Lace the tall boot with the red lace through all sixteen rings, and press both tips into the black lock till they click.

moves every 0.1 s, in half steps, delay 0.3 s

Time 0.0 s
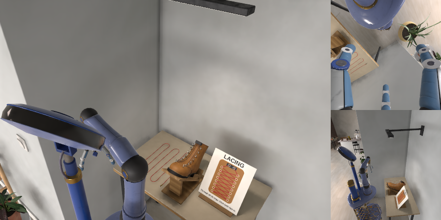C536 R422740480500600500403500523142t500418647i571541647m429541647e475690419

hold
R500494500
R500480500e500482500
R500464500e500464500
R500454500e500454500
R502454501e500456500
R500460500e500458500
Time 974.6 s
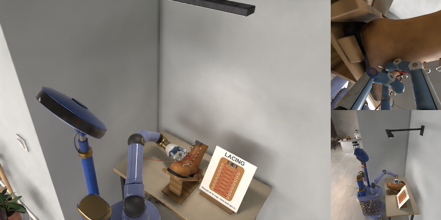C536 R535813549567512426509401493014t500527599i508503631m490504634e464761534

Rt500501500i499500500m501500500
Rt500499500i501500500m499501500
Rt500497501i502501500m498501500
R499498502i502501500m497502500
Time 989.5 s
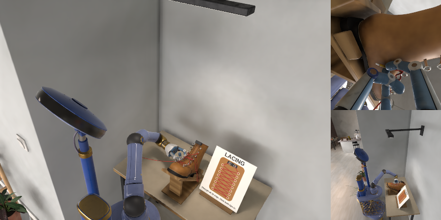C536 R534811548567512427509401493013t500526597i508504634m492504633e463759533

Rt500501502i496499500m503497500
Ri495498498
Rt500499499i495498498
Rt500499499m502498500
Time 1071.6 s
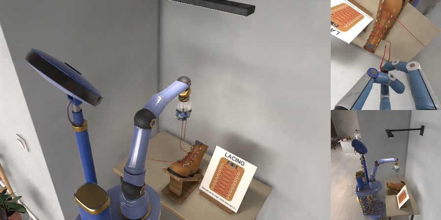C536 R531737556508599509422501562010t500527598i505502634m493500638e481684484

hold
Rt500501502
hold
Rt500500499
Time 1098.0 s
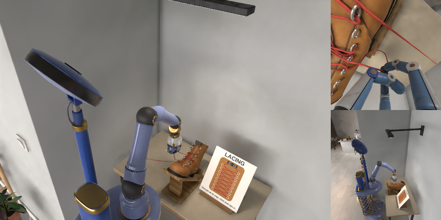C536 R520799554505600506421500562010t500527597i505502634m493500638e482689495

Rt500463521i510507499m492508497
Rt500472512m492508498
hold
Rt500495502m498502500
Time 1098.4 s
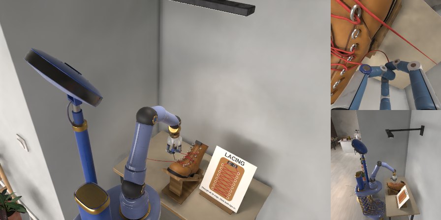C536 R520799554505600506421500562000t500502623i511504634m489503634e482689495

Rt500501499
Rt500503499m501499500
R500498500
R500494500
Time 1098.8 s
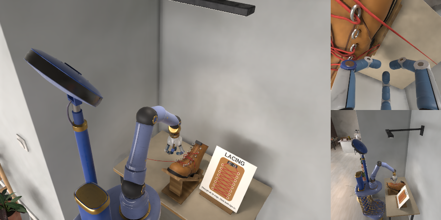C536 R520799554505600506421500562022t500480634i515509632m484510633e482689495

R500488500
R500482500
R500472500
R500464500
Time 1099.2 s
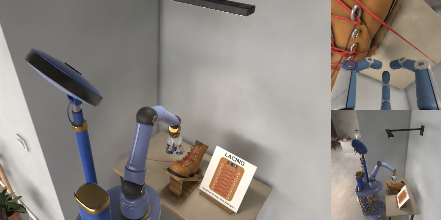C536 R520798554505600506421500562019t500482633i515509632m485509632e482688495

R500472500
hold
hold
hold
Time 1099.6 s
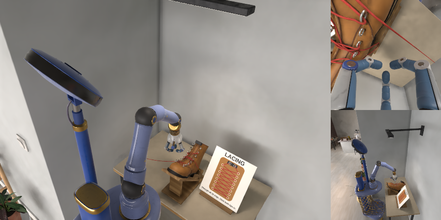C536 R520792554505600506421500562019t500482633i515509632m485509632e480687492

hold
hold
hold
hold
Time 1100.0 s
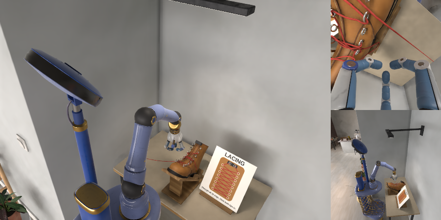C536 R520791554505600506421500562019t500482633i515509632m485509632e480687492

hold
hold
hold
hold
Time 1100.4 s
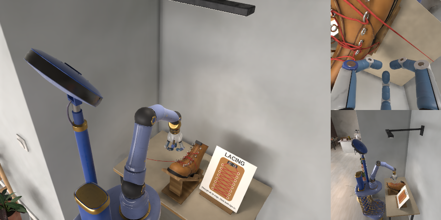C536 R520791554505600506421500562019t500482633i515509632m485509632e480687492

hold
hold
hold
hold
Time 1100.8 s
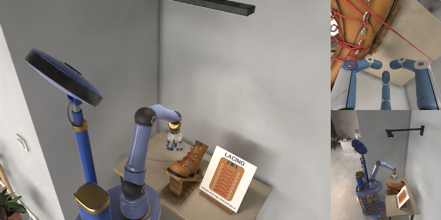C536 R520791554505600506421500562019t500482633i515509632m485509632e480687492

hold
hold
hold
hold
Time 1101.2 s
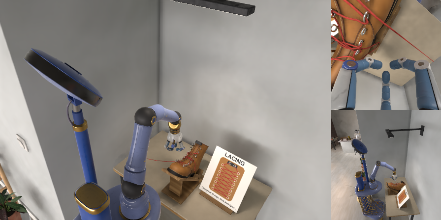C536 R520791554505600506421500562019t500482633i515509632m485509632e480687492

hold
hold
hold
hold
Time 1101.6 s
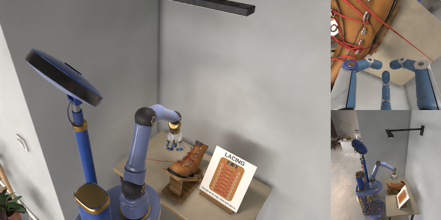C536 R520791554505600506421500562019t500482633i515509632m485509632e480687492

hold
hold
hold
hold
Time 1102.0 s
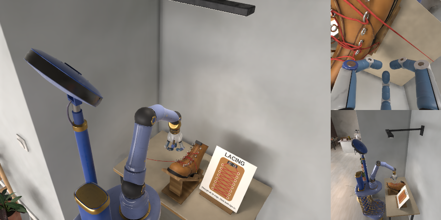C536 R520791554505600506421500562019t500482633i515509632m485509632e480687492

hold
hold
hold
hold
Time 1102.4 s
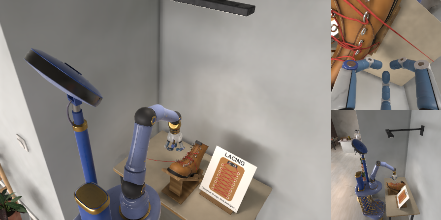C536 R520791554505600506421500562019t500482633i515509632m485509632e480687492

hold
hold
hold
hold
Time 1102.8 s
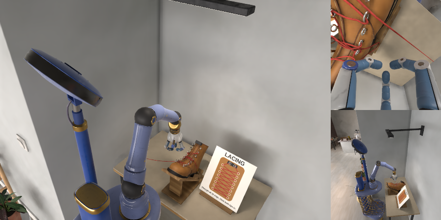C536 R520791554505600506421500562019t500482633i515509632m485509632e480687492

hold
hold
hold
hold
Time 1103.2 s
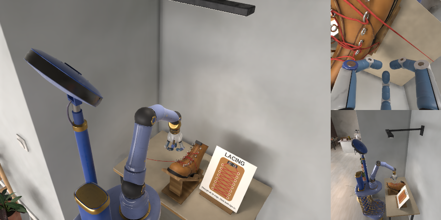C536 R520791554505600506421500562019t500482633i515509632m485509632e480687492

hold
hold
hold
hold
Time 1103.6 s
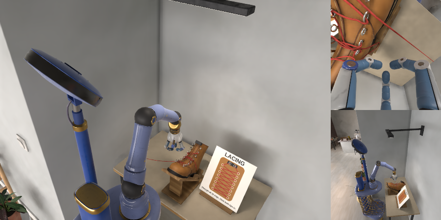C536 R520791554505600506421500562019t500482633i515509632m485509632e480687492

hold
hold
R503496499
R517484488499500502500
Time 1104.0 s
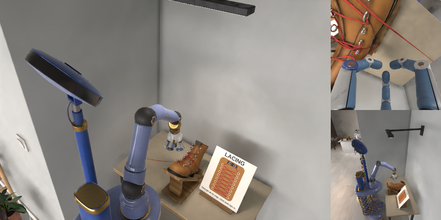C536 R520791554505600506421500562019t500482633i515509632m485509632e480687492

R533470475496500505500
R552456462493500506500
R566452451496500509500
R572468442521504522500
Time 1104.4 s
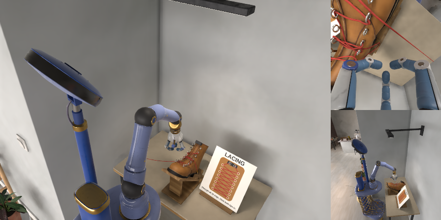C536 R522789552504600505421500562019t500482633i515509632m485509632e481686490

R574490439548508535500
R577504436564512542500
R575514441568512544500
R568534452569512546500
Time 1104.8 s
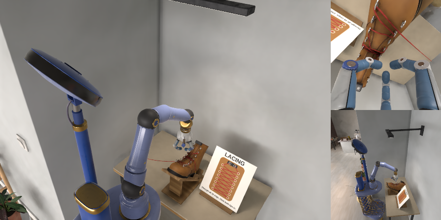C536 R535782542492599514423485562019t500483633i515509632m485509632e488685482

R560556459565508551500e648578492
R543582473556502556500
R525602489548498559500
R514612498545496560500
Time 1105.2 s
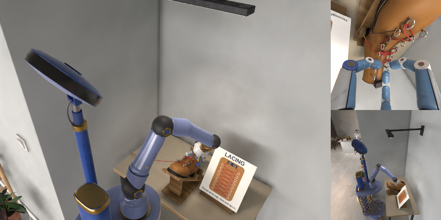C536 R549786532466574558441435548019t500483633i515509632m485509632e512695478

R512608499543494556500
R507588499534496546500
R503564499523498532500e548626471
R500534500511500518500e524572476
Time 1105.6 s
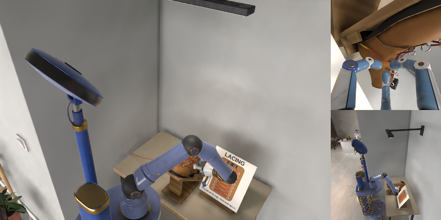C536 R555805530441531575475405519019t500483633i515509632m485509632e542729475

hold
hold
R497500501500500500500
hold
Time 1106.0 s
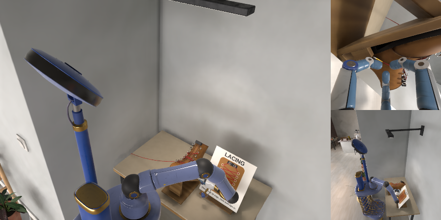C536 R556815529436507576494400504019t500483633i515509632m485509632e549746471

hold
Rt500504503
hold
Rt500509497
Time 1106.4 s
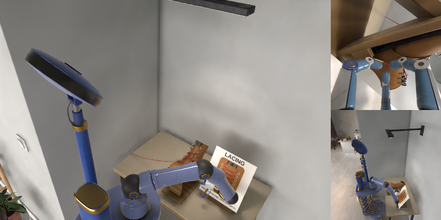C536 R555816529436507576494400504019t500483633i515509632m485509632e549746471

Rt500510495
Rt500510495
Rt500510494
Rt500509494
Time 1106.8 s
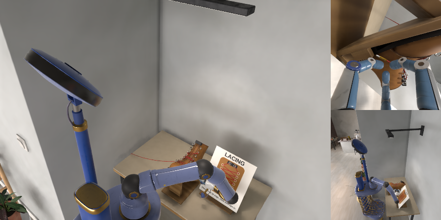C536 R555816529436507576494400504014t500491632i515509632m485509632e549746471

Rt500509493
Rt500509493
Rt500508493
Rt500508492
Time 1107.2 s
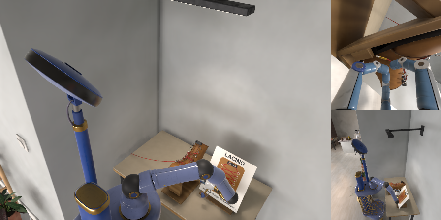C536 R555816529436507576494400504009t500503625i515509632m485509632e549746471

Rt500508492
Rt500507492
Rt500507492
Rt500507492
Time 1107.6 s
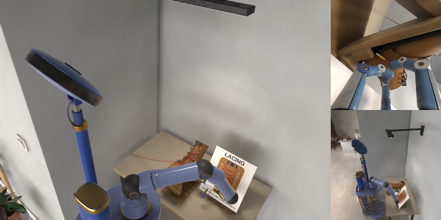C536 R555816529436507576494400504016t500513616i515509632m485509632e549746471

Rt500506493
Rt500506493
Rt500506493
Rt500504494
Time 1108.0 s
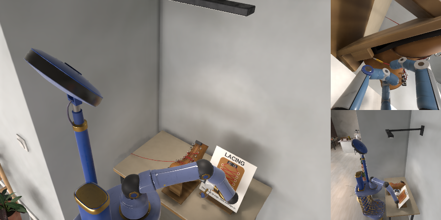C536 R555816529436507576494400504021t500520607i515509632m485509632e549746471

hold
Rt500501499
Rt500501501
Rt500501502
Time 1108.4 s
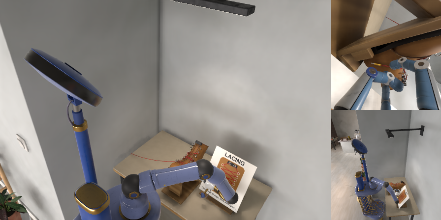C536 R555816529436507576494400504025t500527599i515509632m485509632e549746471

hold
Rt500499498
Rt500499499
Rt500499499
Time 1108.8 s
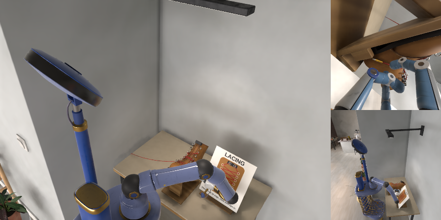C536 R555816529436507576494400504026t500528600i515509632m485509632e549746471

Rt500500498
Rt500500499
hold
Rt500500501
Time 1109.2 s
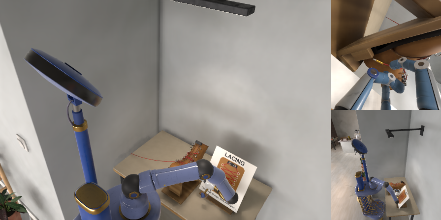C536 R555816529436507576494400504025t500527599i515509632m485509632e549746471

Rt500501501
Rt500501502
hold
Rt500499498
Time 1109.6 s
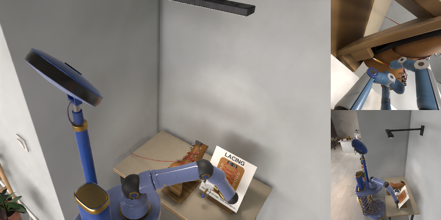C536 R555816529436507576494400504025t500527598i515509632m485509632e549746471

Rt500499499
Rt500499499
Rt500500499
Rt500500499
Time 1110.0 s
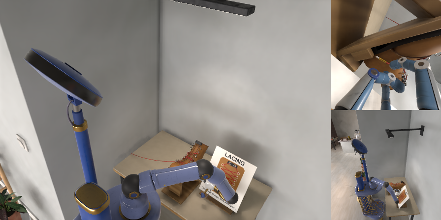C536 R555816529436507576494400504026t500527598i515509632m485509632e549746471

Rt500501500
Rt500500501
Rt500500502
Rt500500502
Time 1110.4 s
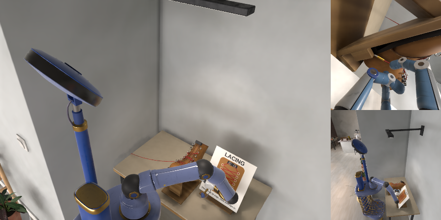C536 R555816529436507576494400504026t500527597i515509632m485509632e549746471

hold
Rt500500498
Rt500499498
hold
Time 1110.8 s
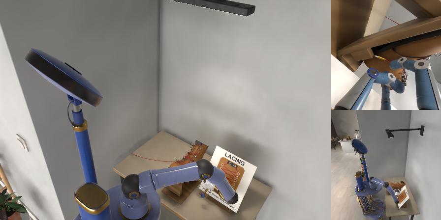C536 R555816529436507576494400504026t500527600i515509632m485509632e549746471

hold
hold
hold
Rt500501501
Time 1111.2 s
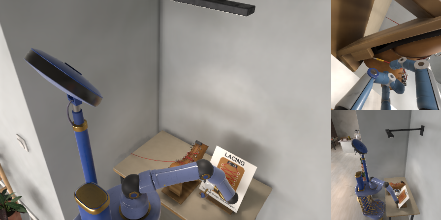C536 R555816529436507576494400504025t500527598i515509632m485509632e549746471

hold
Rt500501502
hold
Rt500499498
